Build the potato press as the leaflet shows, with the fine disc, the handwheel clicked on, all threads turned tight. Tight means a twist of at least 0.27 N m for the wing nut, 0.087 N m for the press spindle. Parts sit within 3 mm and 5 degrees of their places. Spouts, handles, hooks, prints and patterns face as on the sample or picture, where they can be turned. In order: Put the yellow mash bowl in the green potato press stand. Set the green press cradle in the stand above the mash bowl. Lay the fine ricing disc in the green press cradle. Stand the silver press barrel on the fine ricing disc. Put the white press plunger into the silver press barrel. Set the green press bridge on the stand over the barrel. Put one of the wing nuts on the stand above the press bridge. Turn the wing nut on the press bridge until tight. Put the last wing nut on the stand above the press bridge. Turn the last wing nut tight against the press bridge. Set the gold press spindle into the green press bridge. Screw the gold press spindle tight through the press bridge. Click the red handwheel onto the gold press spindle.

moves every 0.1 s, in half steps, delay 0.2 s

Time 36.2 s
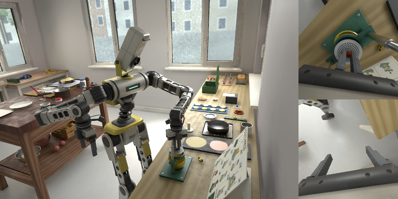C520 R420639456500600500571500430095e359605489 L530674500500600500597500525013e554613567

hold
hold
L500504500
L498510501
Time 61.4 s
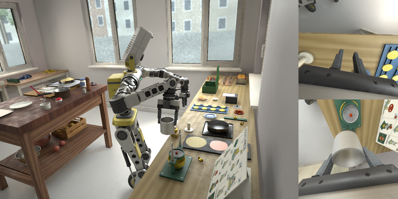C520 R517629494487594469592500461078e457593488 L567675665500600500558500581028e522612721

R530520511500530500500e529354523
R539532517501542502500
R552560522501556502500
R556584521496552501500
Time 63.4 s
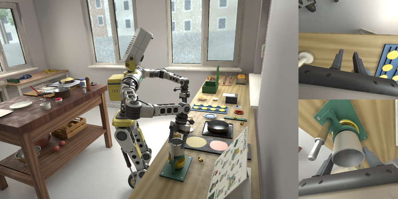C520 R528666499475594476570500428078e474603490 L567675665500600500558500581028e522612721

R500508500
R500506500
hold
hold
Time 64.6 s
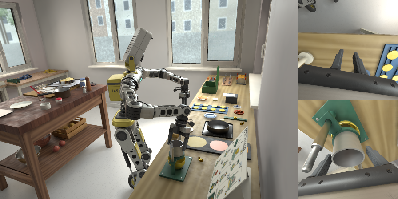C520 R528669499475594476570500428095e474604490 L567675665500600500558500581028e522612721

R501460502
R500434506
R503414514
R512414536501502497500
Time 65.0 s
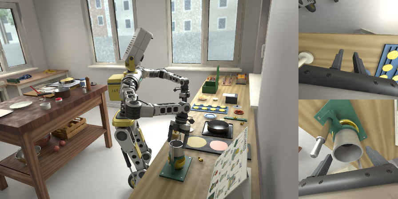C520 R528663499475594476570500428095e474603490 L567675665500600500558500581028e522612721

R523426562505502496500
R528452581506502493500
R534476594506504493460e559496519
R536496600506504493460e565482523
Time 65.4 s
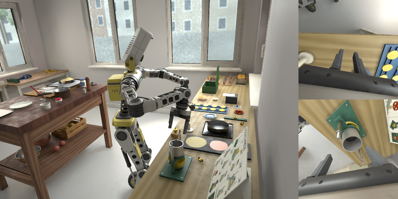C520 R532645509478595478569499428095e478600490 L567675665500600500558500581028e522612721

R537508602506502493460e564480526
R534518601506504493477e561492529
R534522601508504493500
R535526598508502493500
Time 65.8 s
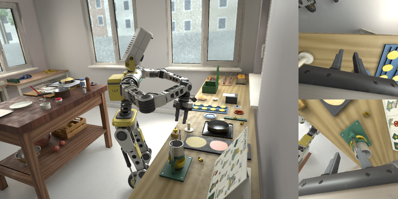C520 R540645531483597482567499426035e491598495 L567675665500600500558500581028e522612721

R535526598508502493500
R536526600508504493500
R535526598508504493500
R533528599506502493500
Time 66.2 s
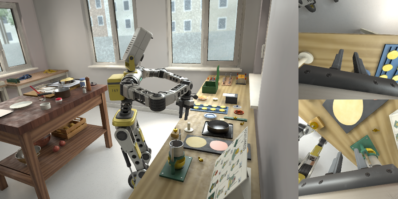C520 R547650553487598488565499424034e505600504 L567675665500600500558500581028e522612721

R533530599505502491500
R534532596507504491500
R534536594508504493500
R533540592508502493500
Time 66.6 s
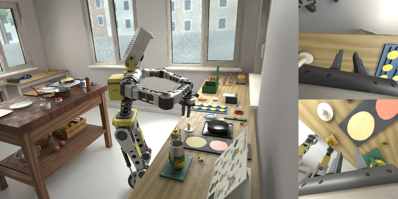C520 R555657576493599492564499423034e518604518 L567675665500600500558500581028e522612721

R533544592506502493500
R531554587506502493500
R526562576506502493500
R518564549505502496500
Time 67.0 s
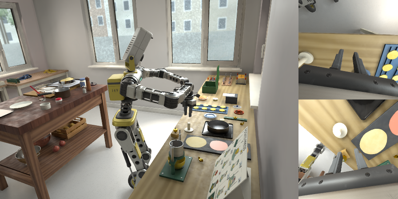C520 R562666596497600497562500421034e526610534 L567675665500600500558500581028e522612721

R510558524503502497500
R506542509
R503524501
R500510500
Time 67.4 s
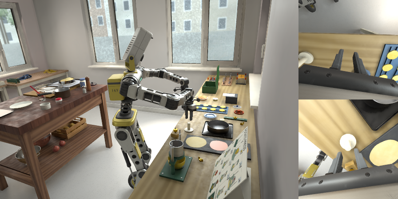C520 R566680606500600500560500420034e528616544 L567675665500600500558500581028e522612721

R499504498
hold
hold
R500514500
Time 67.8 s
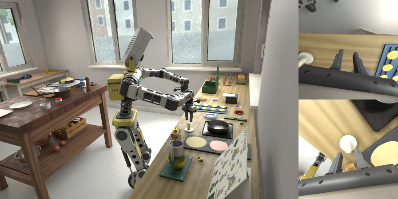C520 R566682606500600500560500420034e528618545 L567675665500600500558500581028e522612721

R500530500
R500538500
R500540500500498500500
R498532501
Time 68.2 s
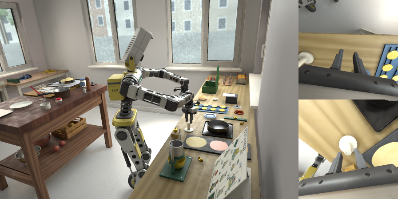C520 R566686606500600500560500420034e528619546 L567675665500600500558500581028e522612721

R500520500
hold
hold
hold
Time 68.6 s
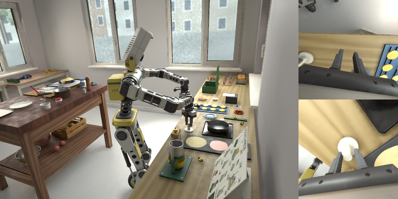C520 R566692606500600500561500421034e527623547 L567675665500600500558500581028e522612721

R500500500500500500466
hold
hold
hold
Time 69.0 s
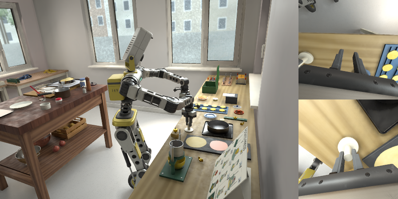C520 R566692606500600500561500421021e527623547 L567675665500600500558500581028e522612721

hold
hold
R500484500
R499464496
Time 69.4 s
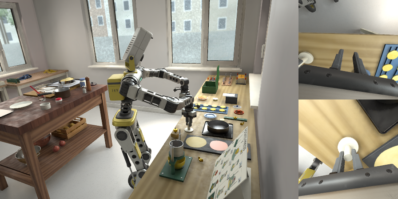C520 R566692606500600500561500421021e527623547 L567675665500600500558500581028e522612721

R494440481500502500500
R488424466
R481422447500502500500
R476426434
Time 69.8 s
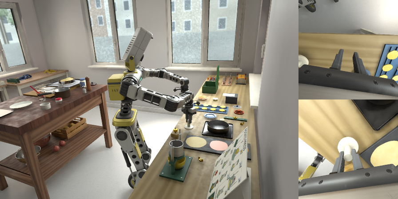C520 R565682603500600500561500420021e527619544 L567675665500600500558500581028e522612721

R475432426498504501500
R473438422499504503500
R472442421501504502500
R473444418e459462430
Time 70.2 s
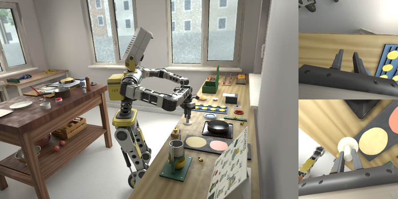C520 R560666588501600500559499419021e523611528 L567675665500600500558500581028e522612721

R473446416498504501500e454466434
R470448415e447474437
R470450415501504502500e442476441
R472452414501504502500e440476447
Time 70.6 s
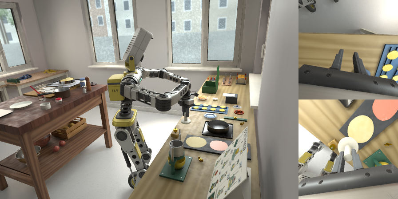C520 R553654570501600500557499417021e514604513 L567675665500600500558500581028e522612721

R472452414500504500500
R470452415500504500500
R469454413498504501500
R469458411498504501500
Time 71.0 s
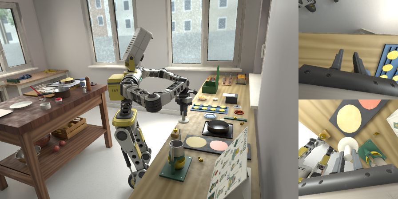C520 R547643551501600500554500416021e500599500 L567675665500600500558500581028e522612721

R470462411500504500500
R470464409500504500500
R469470407498504501500
R469478407498504501500
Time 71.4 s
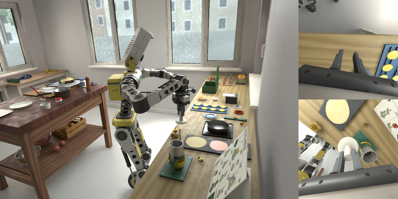C520 R540634531500600500552500414021e484596492 L567675665500600500558500581028e522612721

R468494405501504502500
R467512408500504500500
R474540424498504501500
R481564443
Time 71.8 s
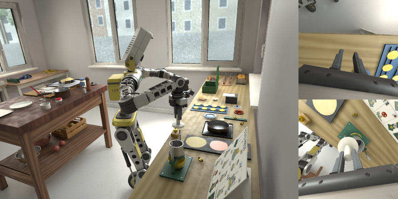C520 R533631510500600500549500413021e469595488 L567675665500600500558500581028e522612721

R491566467
R495554487
R497538499
R501522502
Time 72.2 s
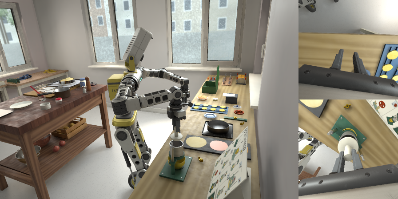C520 R529643500499600500548500412021e459595488 L567675665500600500558500581028e522612721

R501510502
hold
R500500500
hold
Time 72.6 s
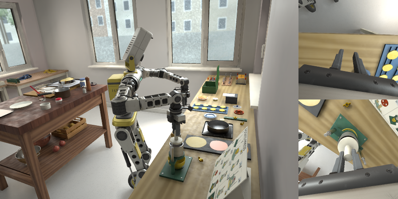C520 R529648500500600499548500412021e458595488 L567675665500600500558500581028e522612721

hold
R500504500
R500510500502500499500
R500514500
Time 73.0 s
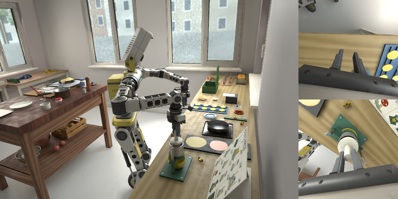C520 R529648500500600500548500412021e458595488 L567675665500600500558500581028e522612721

R500516500
R500522500
R500530500
R500538500
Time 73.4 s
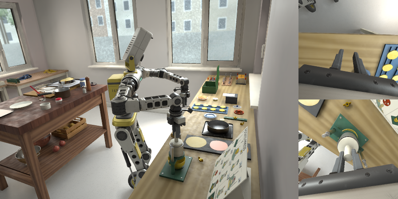C520 R529651500500600500548500412021e458596488 L567675665500600500558500581028e522612721

R500544500
R500544500
R500538500
R500526500
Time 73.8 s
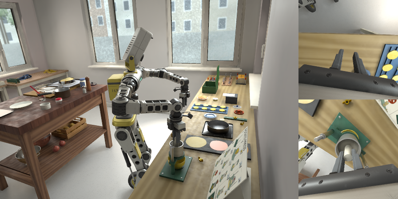C520 R529660500500600500548500412021e458596488 L567675665500600500558500581028e522612721

R500514500
hold
hold
hold
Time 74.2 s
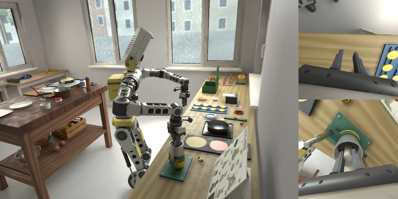C520 R529665500500600500548500412021e459597488 L567675665500600500558500581028e522612721

R500500500500500500514
hold
hold
hold
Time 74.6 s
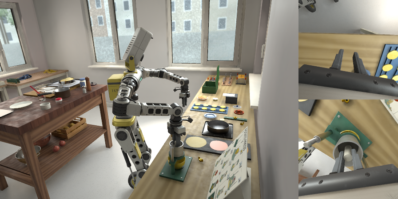C520 R529665500500600500548500412033e459597488 L567675665500600500558500581028e522612721

hold
hold
R500482500
R500460500
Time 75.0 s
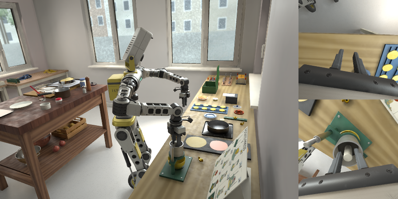C520 R529665500500600500548500412035e459597488 L567675665500600500558500581028e522612721

R496434500500498500500
R488418498500492500500
R475420493500480500500
R462434487500470500500e461494500
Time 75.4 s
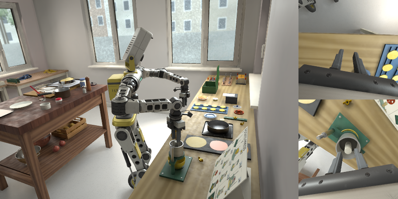C520 R528654499500600500549500413035e458596488 L567675665500600500558500581028e522612721

R458452487500466500500e458498502
R459468489500468500512e460498503
R466480490500474500500e467498505
R475486493500480500500
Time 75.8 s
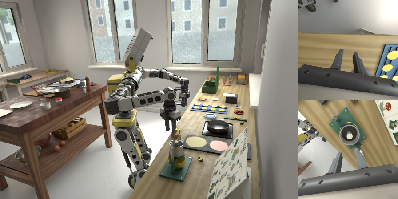C520 R520641497501600500567500426035e450594488 L567675665500600500558500581028e522613721

R488492496501488502500
hold
R500500500
hold
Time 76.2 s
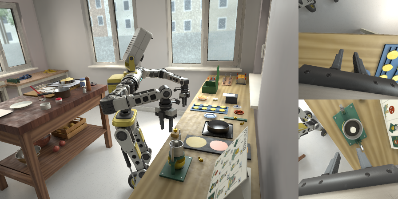C520 R516638496500600500576500435047e444594489 L567675665500600500558500581028e522612721

hold
hold
B501500502
B502500508
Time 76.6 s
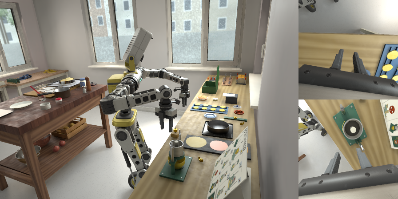C520 R516638496500600500576500435047e444594489 L567675665500600500558500581028e522612721

B505500516
B508500524
R503500501 L501500502 B510500532
B512501540
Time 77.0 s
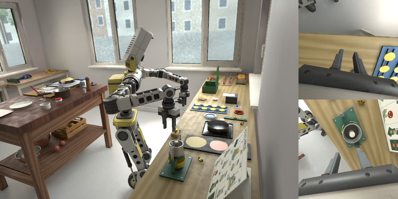C520 R521638498500600501578500438047e449594489 L567675669500600500555500583028e520612723

R501500502 B514501547
L501502502 B516501553
R503500501 B518501559
B520501564
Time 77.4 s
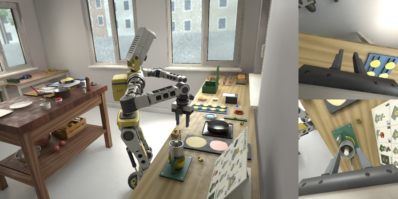C520 R542638508500600501586500448047e470594490 L565675684500600500544500590028e513612731

L498500501 B521501569
B522501573
B523502576
B524502579
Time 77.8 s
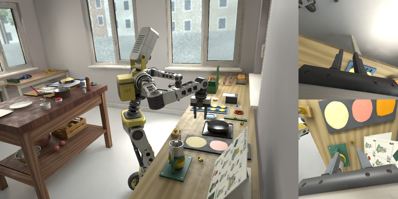C520 R572638530500600501594500467047e504594496 L558675706500600500525500597028e498612741

R501500502 B524502580
B524502581
B524502580
B524502579
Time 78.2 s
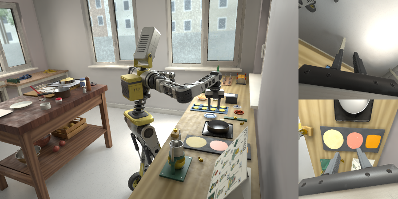C520 R601638563500600500600500491047e542594513 L544675730500600500500500600028e478612749

B524502577
B523501575
B521501571
L500500500 B520501567
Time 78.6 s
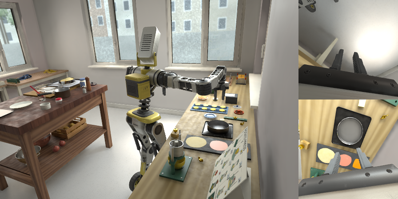C520 R621638601500600500599500515047e576594539 L525675750500600500476500597028e456612752

B519501562
B517501556
R499500498 B515501549
B513501542
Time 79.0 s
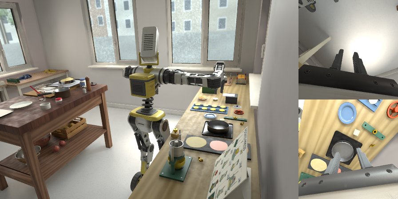C520 R630638636499600500594500535047e599594567 L506675763500600500457500590028e437612750

B510500535
L502500499 B508500528
R501500497 B506500520
B504500511
